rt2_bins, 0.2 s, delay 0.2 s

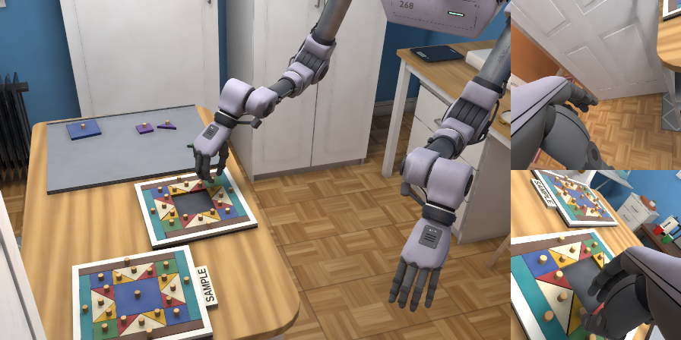R 466 -392 71, 0 0 -100, 98 -20 0, 23, tips 15 28 124, 22 66 125, 5 66 125, -11 40 66, -27 38 59. L 594 186 103, 0 0 -100, -100 0 0, 96, tips 15 12 123, 26 -105 124, 5 -106 125, -16 -106 122, -40 -102 103. Base. Camera 1417 332 894, -70 -44 -56, -54 84 1

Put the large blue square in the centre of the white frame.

0 128 128 128 128 128 128 193 128 128 128 128 128 128 128 128 128 128 128 128 128 128 128 128 128 128 128 128 128 0 128 128 128 128 128 128 128 128 128 128 128 128 128 128 128 153 106 128
